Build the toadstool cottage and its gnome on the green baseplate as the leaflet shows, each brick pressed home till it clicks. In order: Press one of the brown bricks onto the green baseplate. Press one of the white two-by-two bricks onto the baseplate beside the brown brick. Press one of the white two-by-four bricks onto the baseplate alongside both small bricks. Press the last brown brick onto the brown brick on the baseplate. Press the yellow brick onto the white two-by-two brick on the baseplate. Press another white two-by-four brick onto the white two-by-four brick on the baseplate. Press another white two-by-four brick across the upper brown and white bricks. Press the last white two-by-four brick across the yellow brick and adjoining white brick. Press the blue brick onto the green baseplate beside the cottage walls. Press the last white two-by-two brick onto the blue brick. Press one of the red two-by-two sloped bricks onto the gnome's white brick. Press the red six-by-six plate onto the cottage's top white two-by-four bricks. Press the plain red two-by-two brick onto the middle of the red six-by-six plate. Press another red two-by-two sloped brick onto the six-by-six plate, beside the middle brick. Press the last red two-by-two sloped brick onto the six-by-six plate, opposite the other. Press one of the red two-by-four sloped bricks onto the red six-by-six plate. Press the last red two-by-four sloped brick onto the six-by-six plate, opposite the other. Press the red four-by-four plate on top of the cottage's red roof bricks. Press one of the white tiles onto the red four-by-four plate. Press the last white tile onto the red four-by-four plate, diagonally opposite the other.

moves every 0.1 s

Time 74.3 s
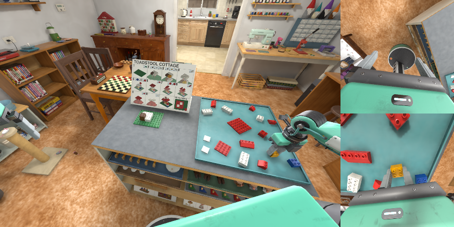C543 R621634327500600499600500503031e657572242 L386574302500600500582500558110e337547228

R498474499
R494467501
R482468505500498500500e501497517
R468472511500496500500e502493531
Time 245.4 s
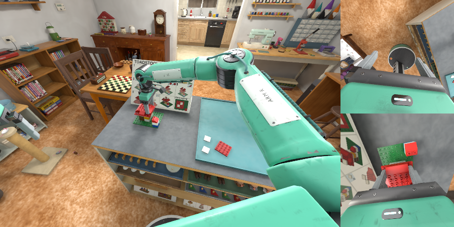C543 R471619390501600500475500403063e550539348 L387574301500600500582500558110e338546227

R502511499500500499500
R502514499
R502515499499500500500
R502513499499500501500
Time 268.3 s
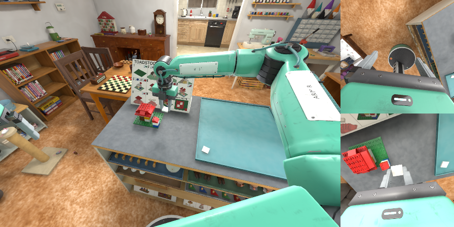C543 R491604375501600498594498467031e577534346 L387574301500600500582500558110e337546226

R442501524502497501500
R446504523501497501500
R452506521501497501500
R461510517501497501500
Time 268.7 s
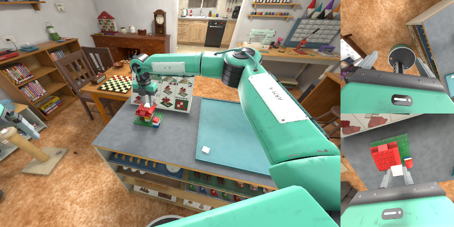C543 R468606385501600499596498472031e552539348 L387574301500600500582500558110e338546226

R471513513502497501500
R482514508
R493512504501499500500
R500508501
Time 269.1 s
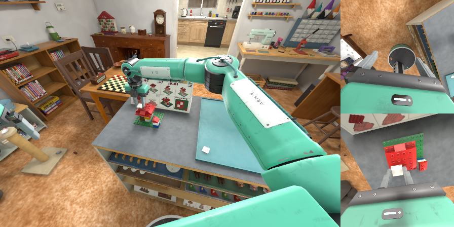C543 R458612389501600500597499475031e540544347 L387574301500600500582500558110e338546227

hold
hold
hold
hold
hold
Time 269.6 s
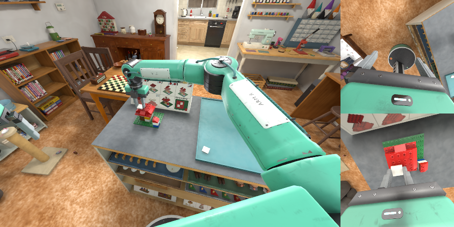C543 R458613389501600500597499475031e540544347 L387574301500600500582500558110e338546226

hold
R502499500
hold
R502499499
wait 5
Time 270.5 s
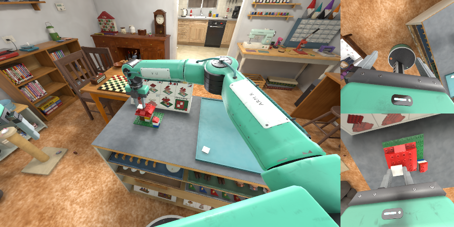C543 R458613389501600500597499475031e541544347 L387574301500600500582500558110e338546226

R502499499500499501500
R503499498499499501500
R503500498
R501502499
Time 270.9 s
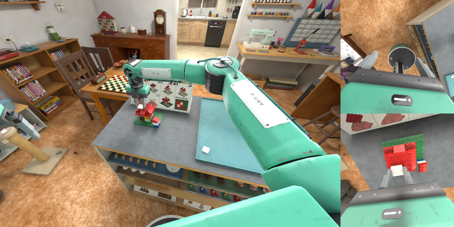C543 R459613389500600499597500476031e541544347 L387574301500600500582500558110e338546226

R500501498
R500500497
R500499499
R500499502
